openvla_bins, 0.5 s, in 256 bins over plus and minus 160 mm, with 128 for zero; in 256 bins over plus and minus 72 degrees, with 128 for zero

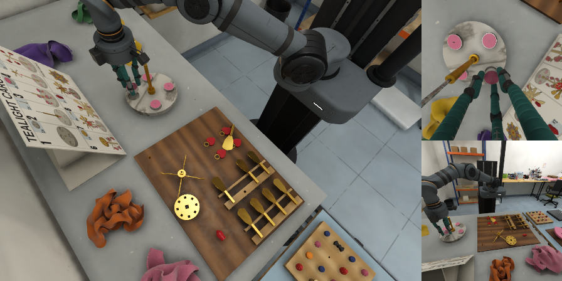R -271 -187 764, -6 46 89, 26 86 -43, 36. Base. Camera 700, 8 -45 -89

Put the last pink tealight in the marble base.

121 134 151 128 128 128 55 128 128 128
